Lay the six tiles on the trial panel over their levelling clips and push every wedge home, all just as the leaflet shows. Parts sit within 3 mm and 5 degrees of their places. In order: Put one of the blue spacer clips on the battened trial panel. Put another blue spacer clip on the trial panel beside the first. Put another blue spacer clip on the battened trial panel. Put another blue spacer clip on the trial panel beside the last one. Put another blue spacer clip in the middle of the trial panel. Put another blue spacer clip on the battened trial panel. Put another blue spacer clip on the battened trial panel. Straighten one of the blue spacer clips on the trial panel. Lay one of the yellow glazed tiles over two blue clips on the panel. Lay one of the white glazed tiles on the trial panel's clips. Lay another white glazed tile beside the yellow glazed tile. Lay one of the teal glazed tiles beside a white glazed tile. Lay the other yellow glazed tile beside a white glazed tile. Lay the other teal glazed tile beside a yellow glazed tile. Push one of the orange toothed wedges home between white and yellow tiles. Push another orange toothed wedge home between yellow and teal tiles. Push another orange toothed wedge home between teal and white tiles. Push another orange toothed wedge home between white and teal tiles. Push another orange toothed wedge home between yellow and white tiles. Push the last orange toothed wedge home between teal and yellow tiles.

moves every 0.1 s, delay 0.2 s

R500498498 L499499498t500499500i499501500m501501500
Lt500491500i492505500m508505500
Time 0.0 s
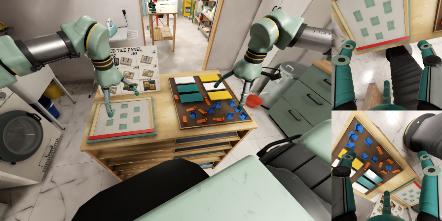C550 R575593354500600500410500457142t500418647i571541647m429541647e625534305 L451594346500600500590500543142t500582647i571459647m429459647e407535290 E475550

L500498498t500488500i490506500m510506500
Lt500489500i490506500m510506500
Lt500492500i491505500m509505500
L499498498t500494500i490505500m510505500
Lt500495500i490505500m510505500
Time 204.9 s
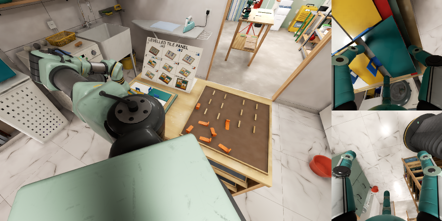C550 R617594146500600500467500594142t500418647i571541647m429541647e563533101 L438649399503600507455508411107t500562647i554469647m448470647e414555338 E571550

L505500510t500499500
L502499506
L501499503t500498500
Lt500499500
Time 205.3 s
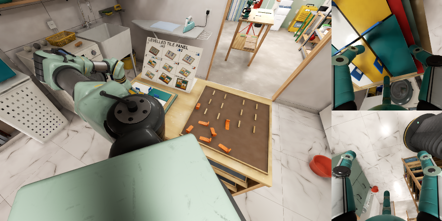C550 R617594145500600500467500594142t500418647i571541647m429541647e563533101 L440648403504600509455510411110t500563647i554469647m446469647e416555340 E571550

hold
hold
hold
hold
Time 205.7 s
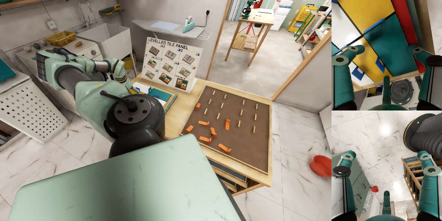C550 R617594146500600500467500594142t500418647i571541647m429541647e563533101 L441648404504600509455510411109t500563647i554469647m446469647e416556341 E571550

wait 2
L498496499
L498493498e497498496
L500489497500501500500e497498497
L504486496500503500500
L513481494500508501500
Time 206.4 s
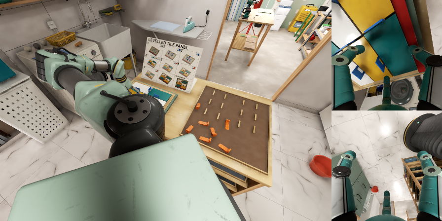C550 R617594146500600500467500594142t500418647i571541647m429541647e563533101 L440648404504600509455510411109t500562647i554469647m446469647e416555341 E571550

L524477490500515501500t500496500i496502500m503502500
L540480484500525502500t500488500i489506500m509505500
L553486479500533503500m509505500
L564493475500539504500t500492500i490506500m510506500
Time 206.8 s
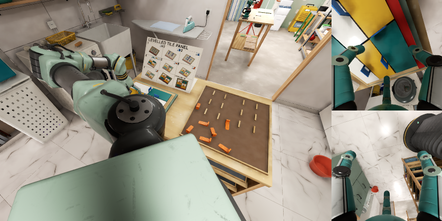C550 R617594146500600500467500594142t500418647i571541647m429541647e563533101 L445641402504600508447509416108t500562647i554469647m447469647e416551340 E571550

L568497473500542504500t500496500i490506500m510506500e522492524
L570499472500543503500t500497500i490506500m510506500e526497527
L570499473500543503500t500495500i490506500m510506500e530499529
L570499472499543503500t500490500i490506500m511506500
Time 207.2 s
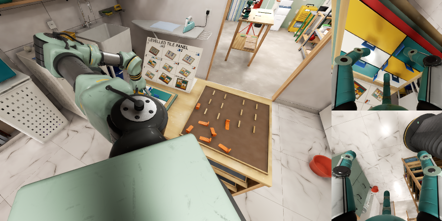C550 R617594146500600500467500594142t500418647i571541647m429541647e563533101 L463638395503600507418507443085t500551647i543475647m456475647e421546346 E571550

L570500472499544503500t500488500i490506500m511506500
L571499472499544502500t500488500i489506500m511507500
L571498472499543502500t500487500i489506500m511507500
L570499472499543502500t500487500i490506500m510506500
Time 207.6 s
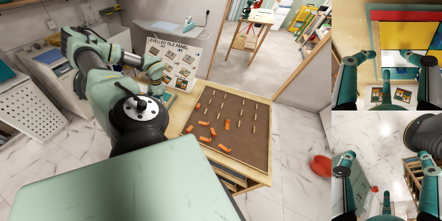C550 R617594145500600500467500594142t500418647i571541647m429541647e563534101 L492638383502600505400502501058t500541647i530483647m470483647e434546358 E571550

L570499472499543502500t500487500i495503500m506503500
L570499473499544501500t500497499i499501499m503501499
L570499472499544501500t500496498i494504497m507504497
L570499473499543501500t500496500i498501500m501501500e570518515
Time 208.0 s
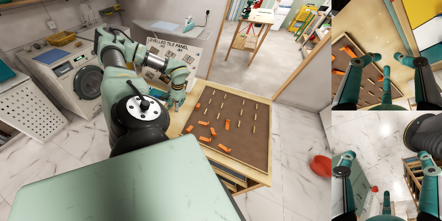C550 R617594145500600500467500594142t500418647i571541647m429541647e562534101 L518638373501600503416499554030t500525647i519489647m481489647e453551369 E571550

L568501473499542501500t500496499i497502499m504502498
L562506476499538501500t500495498i495503498m505503497
L551513479499532500500t500499501i501499501m498499501
L536515485500523500500t500499500i498501500m501501500
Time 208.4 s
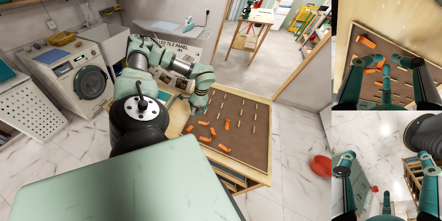C550 R617594145500600500467500594142t500418647i571541647m429541647e562534101 L544639364500600501457499590022t500520646i516491646m485491646e478558375 E571550

L522512490500515500500t500496499i496502498m504502498
L510507495t500501501i502499501m498499501
L503502498500503499500
hold
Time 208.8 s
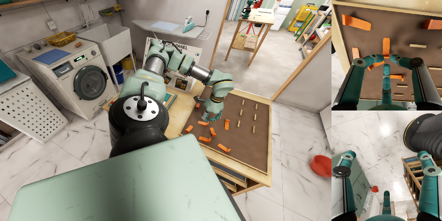C550 R616594145500600500467500594142t500418647i571541647m429541647e561534101 L559644358499600500489500599017t500518645i514492645m487493645e495562375 E571550

Lt500501500m497498501
hold
hold
hold
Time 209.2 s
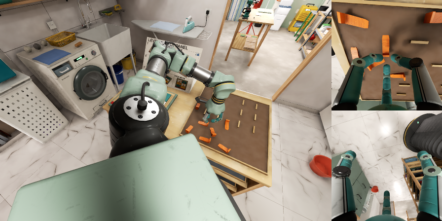C550 R616594145500600500467500594142t500418647i571541647m429541647e562534101 L561645357500600500492500600022t500520647i516491646m484491646e496563374 E571550

hold
hold
L498499500
L498499501
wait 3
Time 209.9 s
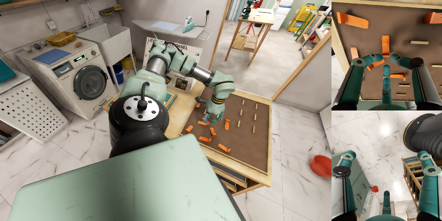C550 R616594145500600500467500594142t500418647i571541647m429541647e562534101 L561645357500600500491500600023t500520646i516491646m483490647e496563374 E571550

L498509499
L496518498500501500500t500496500i497502500m503502500
L496521498i496502500m504502500
L498515499t500496500i496502500m504502500
L499508500t500496500i496502500m504503500
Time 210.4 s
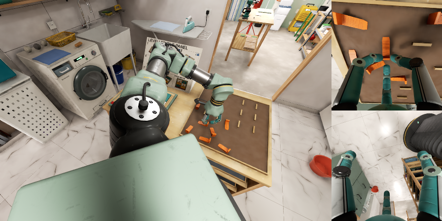C550 R616594145500600500467500594142t500418647i571541647m429541647e562534101 L560649357500600500492500600020t500518646i516491647m484491647e496564374 E571550

L499503500t500496500i496502500m504503500
Lt500496500i496502500m504503500
Lt500495500i495503500m503501500
Lt500497499i496502498m505502498
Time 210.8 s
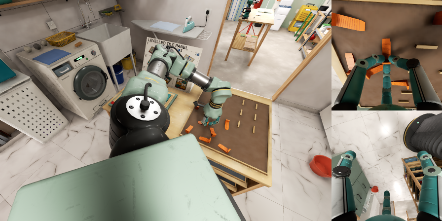C550 R616594145500600500467500594142t500418647i571541647m429541647e562534101 L560652357500600500492500600011t500513647i511494647m488493647e497566374 E571550

L499498500t500492495i489506493m513507492
L498494500t500487492i483509487m520512486
L496488502t500486492i482508488m521513485
L488478506i483505490m521514485
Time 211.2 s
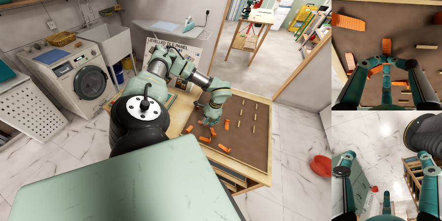C550 R616594145500600500467500594142t500418647i571541647m429541647e562534101 L560652357500600500492500600006t500511646i509496646m489493647e497566374 E571550

L477470511499500499500i484504491
L463466519i484503491
L451469525499499499500m519514486
L443477530499499498500
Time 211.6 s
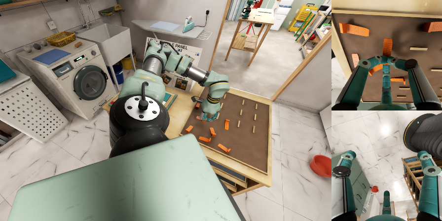C550 R616594145500600500467500594142t500418647i571541647m429541647e561534101 L555644360501600500492500600002t500509645i507499644m491493646e491563375 E571550

L437487532
L435495534499500498500i483502491m519515486
L434498534499500499500
L435499535499500498500e445486481
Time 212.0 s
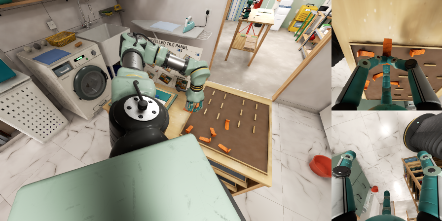C550 R616594145500600500467500594142t500418647i571541647m429541647e562534101 L534637370503600499491502600002t500508645i507499644m490493646e469555374 E571550

L435499534i483500492m519516486e449487479
L435499534499499498500e455490478
L434498534e462490479
L435499534499499498500
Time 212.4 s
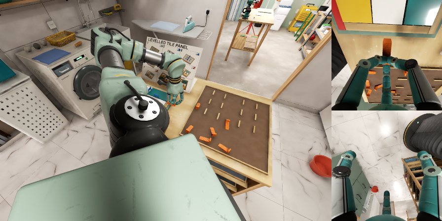C550 R617594145500600500467500594142t500418647i571541647m429541647e562534101 L511636383505600497491503600002t500508645i507498644m490494646e448549367 E571550

L437499533
L444499529i483499492m519516485
L453499524500500499500
L466500517
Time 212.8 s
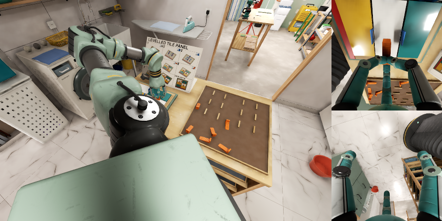C550 R617594145500600500467500594142t500418647i571541647m429541647e563534101 L488636395507600496490505599002t500508645i506498644m490494646e436546359 E571550

L478501511i484508489m521512486
L489501505500500500500
hold
hold
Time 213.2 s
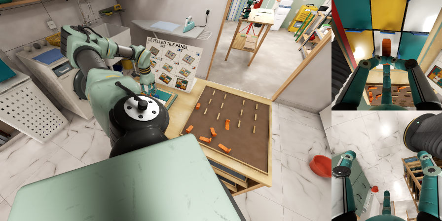C550 R617594145500600500467500594142t500418647i571541647m429541647e563533101 L476637402508600496490505599002t500508645i506499644m490494646e432545356 E571550

hold
hold
Li483506489m519513487
hold
hold
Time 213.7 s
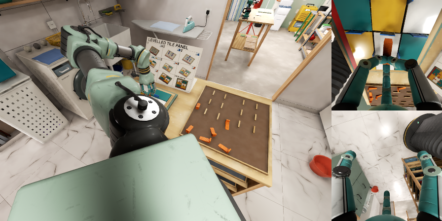C550 R617594145500600500467500594142t500418647i571541647m429541647e563533101 L476637402508600496490505599002t500509645i507499644m490493646e432545356 E571550

hold
hold
hold
L500499499i483505489m519514487
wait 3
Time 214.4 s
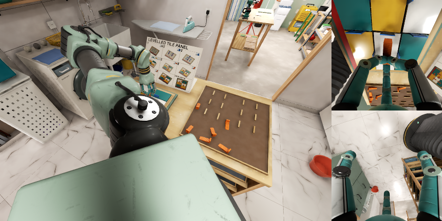C550 R617594145500600500467500594142t500418647i571541647m429541647e563534101 L476637402508600496490505599002t500509645i507499644m490494646e432545356 E571550

L500505498499498499500e499507500
L500511498499496499500e501508501
L500515499
L499516499
L499512499i482504489m518514486
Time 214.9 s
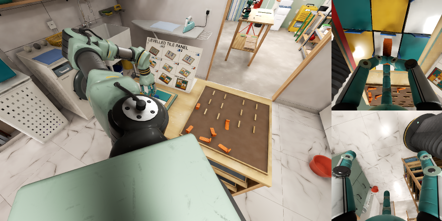C550 R617594145500600500467500594142t500418647i571541647m429541647e563534101 L476640402509599495488506599002t500509645i507499644m490494646e432547356 E571550

L499508499
L498505500
hold
L498500500
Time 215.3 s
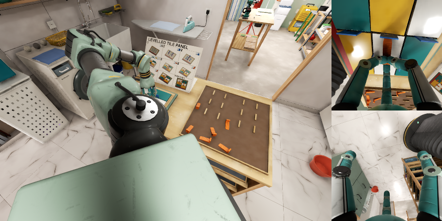C550 R617593145500600500467500594142t500418647i571541647m429541647e563533101 L476644401509599495487506599002t500509645i506499644m490494646e433548357 E571550

L497499500
L495500501
L494500502
L492500503501500500500
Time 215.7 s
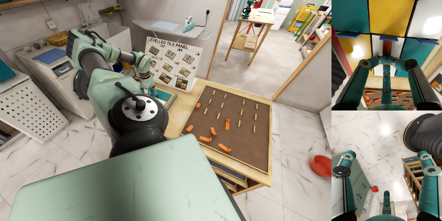C550 R617593145500600500467500594142t500418647i571541647m429541647e563533101 L475645402509599495487506599002t500509645i506499644m490494646e434548358 E571550

L490500504501500501500
L489501505501500502500
L489502505501500502500i482503489m518515486
L491502504
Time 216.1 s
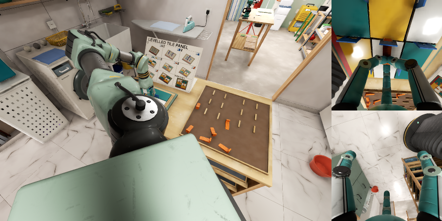C550 R617593145500600500467500594142t500418647i571541647m429541647e563533101 L473645403509599495487506599002t500509645i506499644m490494646e433548357 E571550

L493501502501500501500t500490495i487504493m514511491
Lt500497498i495501498m505504497
L498499500501501501500t500501500i501500500m500499500
L499497500502505504500t500502500i502499500m499499500
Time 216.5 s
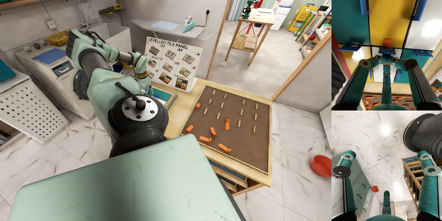C550 R617593145500600500467500594142t500418647i571541647m429541647e563533101 L470646405507600496487504599002t500509645i506499644m490494646e434548358 E571550

L500496499503509506500t500503500i503498500m498499500
L500496499503508506500t500504500i503497500m497499500
Lt500514501i513491501m489494499
Lt500521501i519487501m483491499
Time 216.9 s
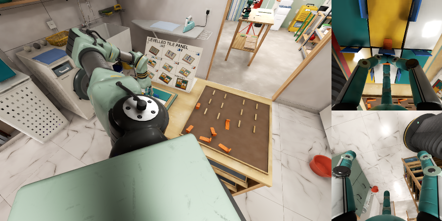C550 R617593145500600500467500594142t500418647i571541647m429541647e563533101 L469646405504600498490502599006t500511645i508498645m488492647e434547358 E571550

Li517488502m486492500
Li511492501
hold
hold
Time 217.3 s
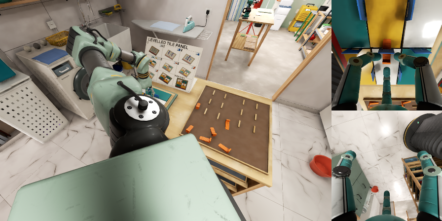C550 R617593145500600500467500594142t500418647i571541647m429541647e563533101 L469646405500600500496500600042t500530646i524487646m474485646e435547358 E571550

L493500502
L487502506
L482504508
L483504508
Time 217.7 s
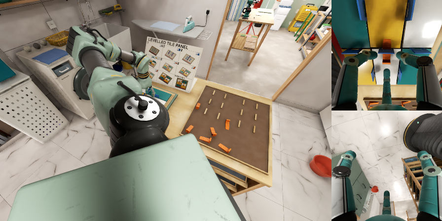C550 R617593145500600500467500594142t500418647i571541647m429541647e563533101 L469646405500600500495500600050t500533646i529484646m471484647e435547358 E571550

L486502506e497505498
L490500504
L493499502
hold
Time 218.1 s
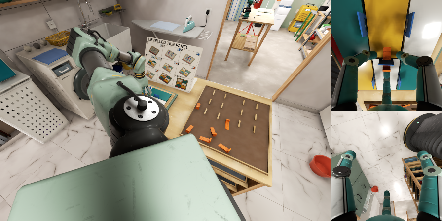C550 R617593145500600500467500594142t500418647i571541647m429541647e563533101 L463647408500600500496500600051t500533646i529484646m471483647e435548358 E571550

L498499500
hold
hold
hold
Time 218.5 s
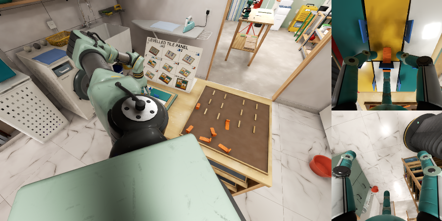C550 R617594145500600500467500594142t500418647i571541647m429541647e563534101 L461648409500600500496500600051t500533646i529484646m471483647e434549358 E571550

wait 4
L500494499
L501491498
L502488497
L504487496
L510484491
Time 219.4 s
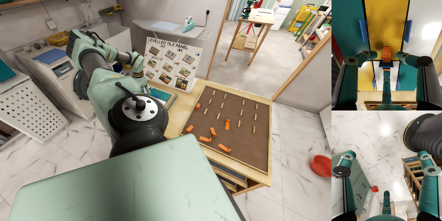C550 R617594145500600500467500594142t500418647i571541647m429541647e563534101 L462647409500600500495500600051t500533646i529484646m471483647e434548358 E571550

L518482484t500497500i497502500m504502500
L530486473t500489500i490506500m511506500
L540491465500499500500t500489500
L550496458i493504500m507504500e504499503
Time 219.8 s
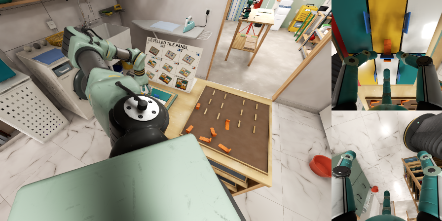C550 R617594145500600500467500594142t500418647i571541647m429541647e563534101 L465642406500600500496500600050t500533646i528484646m471484647e432546356 E571550

L555497455t500497499i495503498m505503498e509503507
L556498453t500498500i497501500m503502500e514507511
L556499453t500499500i497501499m503502499
L556499453t500496499i494503498m506504498
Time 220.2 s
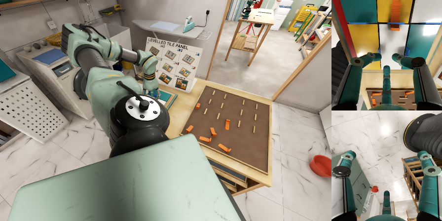C550 R617594146500600500467500594142t500418647i571541647m429541647e563533101 L482639393500600500495500600028t500522646i519489646m481489647e433544357 E571550

L556500453499499499500t500501500i500501500m501500500
L556499453t500497499i497502499m504502498
L556499452t500500501i502499502m497498502
L555499452500499500500t500498500i499500500m501501500
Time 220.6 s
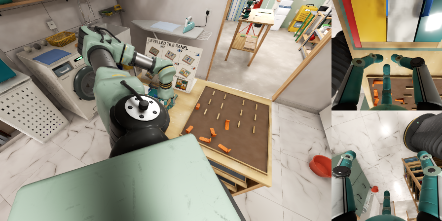C550 R617594145500600500467500594142t500418647i571541647m429541647e563534101 L503640376500600500495500600019t500520645i515491645m486492645e442548363 E571550

L556499453t500496499i494503498m505503498
L556499453t500500501i501499501m498499501
L556499453t500501501
L555499453m495497502
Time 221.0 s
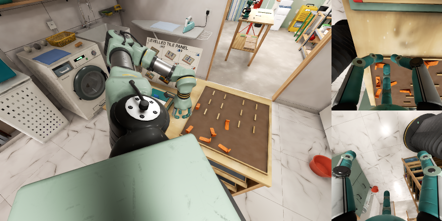C550 R617594145500600500467500594142t500418647i571541647m429541647e562534101 L524640358500600500493500600018t500518646i514492645m487492645e460554371 E571550

L554500455500499500500e575517503
L547505460
L539510466
L527512475
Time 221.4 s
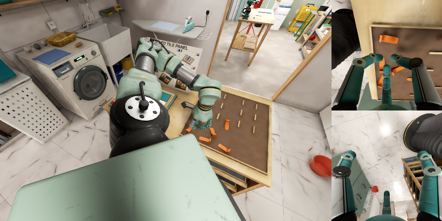C550 R616594145500600500467500594142t500418647i571541647m429541647e562534101 L544640341500600500493500600022t500519647i516490647m484491647e486561375 E571550

L517510484
L507506493
hold
hold
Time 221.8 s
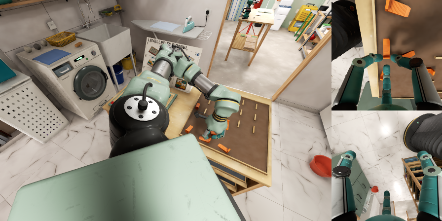C550 R616594145500600500467500594142t500418647i571541647m429541647e561534101 L556644332499600500492500600022t500519647i516490647m483490647e503566373 E571550

hold
hold
hold
hold
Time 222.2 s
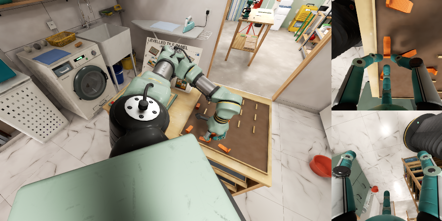C550 R616594145500600500467500594142t500418647i571541647m429541647e562534101 L557645331500600500492500600022t500519647i516490647m483490647e504566373 E571550

hold
hold
L498499501
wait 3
L500508500
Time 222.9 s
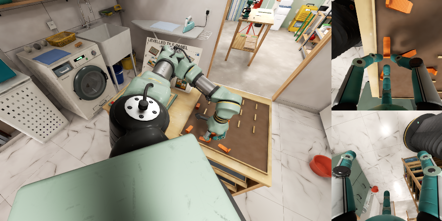C550 R616594145500600500467500594142t500418647i571541647m429541647e562534101 L557645331500600500492500600022t500519647i516490647m483490647e504566373 E571550

L500517500t500496500i496502500m504502500
L500521499t500495500i495503500m505503500
L500516500500499499500t500495500
L499509500t500495500i495503500m505503500
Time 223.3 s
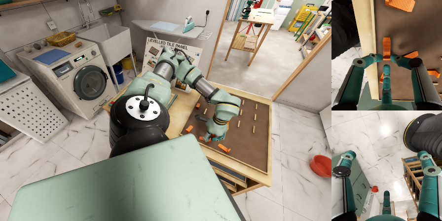C550 R616594145500600500467500594142t500418647i571541647m429541647e562534101 L557648331499600500492500600022t500519647i516491647m484491647e504568373 E571550

Lt500495500i495503500m505503500
L498500500500500500500t500495500i495503500m503502500
L499499500t500497498i496502497m505503497
Lt500492495i489506492m513507491
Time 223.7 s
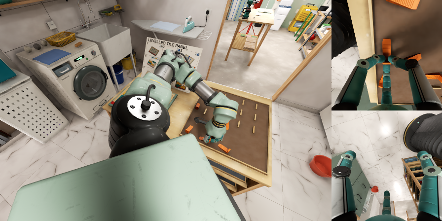C550 R616594145500600500467500594142t500418647i571541647m429541647e562534101 L557652331500600500491500600009t500512647i510494648m488493648e505570372 E571550

L499499501t500487492i482509488m520512486
L498494501t500486492i482508488m521513485
L495488502i483505491
L488478506i484504491
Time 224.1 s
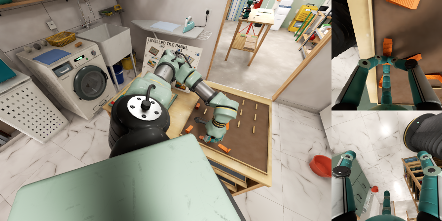C550 R616594145500600500467500594142t500418647i571541647m429541647e562534101 L557652331500600500492500600003t500509645i507499644m490494646e505570372 E571550

L479471512500500499500i484503491m520514486
L467467519499500499500
L455469525499500499500
L446477531499500499500
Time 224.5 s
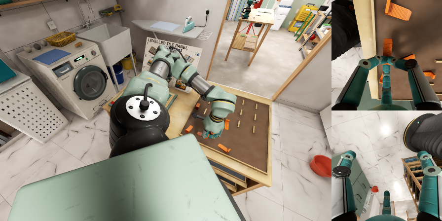C550 R616594145500600500467500594142t500418647i571541647m429541647e561534101 L552644334501600500492500600002t500509645i507499644m490494646e499567374 E571550

L440486535499500498500i483502491m519514486
L438494536
L437498536499499499500
L438499536499500499500i483501491m519515486e429478477
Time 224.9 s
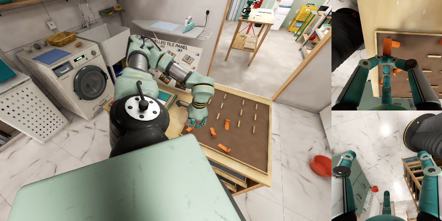C550 R616594145500600500467500594142t500418647i571541647m429541647e562534101 L533637345503600499492502600002t500509645i507499644m490494646e475558374 E571550

L437499536499499499500e433479472
L438499536499500498500e438482468
L437499535i483500491
L437499536500500498500
